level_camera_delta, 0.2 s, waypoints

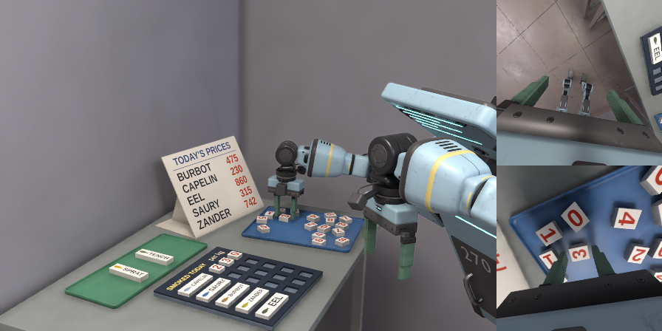R 125 715 1859, 0 100 0, 88 0 -47, 46. L 264 492 1043, 0 100 0, -34 0 94, 110. Base. Camera 741, 0 28 96, 100 0 0

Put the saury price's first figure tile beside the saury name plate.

R500500500500501501481 B500500500
